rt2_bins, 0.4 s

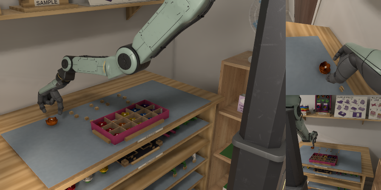R 790 114 926, -1 0 -100, 91 41 -1, 40, tips 19 15 149, 20 97 150, 8 52 90, -13 49 80. Base. Camera -256 697 1506, 59 -70 -41, -77 -64 0

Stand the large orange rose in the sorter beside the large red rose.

0 126 133 121 128 128 128 167 128 128 128 128 128 128 128 128 128 128 128 128 128 128 128
